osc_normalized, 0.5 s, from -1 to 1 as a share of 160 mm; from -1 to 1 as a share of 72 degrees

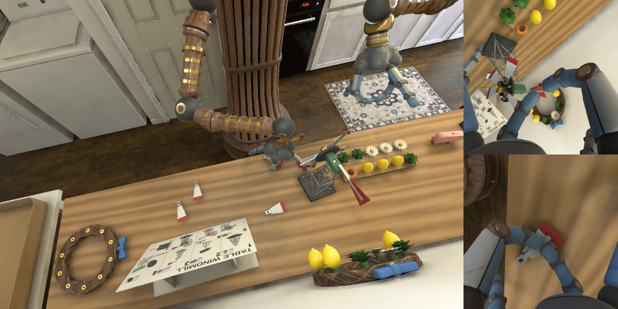R 630 -65 809, 0 0 -100, 83 -55 0, 1, tips 0 -10 162, 137 0 163, 0 11 163, -130 0 170. L 649 238 1151, 64 -1 -77, -2 100 -3, 13, tips 0 16 163, 146 0 157, 0 -16 163, -146 0 158. Base. Camera 1043 -287 1754, -47 2 -88, 20 97 -9

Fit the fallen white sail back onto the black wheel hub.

[-0.180, -0.026, 0.353, 0.156, 0.022, 0.001, 1.00, 0.000, 0.000, 0.000, 0.000, 0.000, 0.000, 0.000, 0.000, 0.000, 0.000, 0.000, 0.000, 0.000, 0.000, 0.000, 0.000, 0.000, 0.000, 0.88, 0.000, 0.000, 0.000, 0.000, 0.000, 0.000, 0.000, 0.000, 0.000, 0.000, 0.000, 0.000, 0.000, 0.000, 0.000]
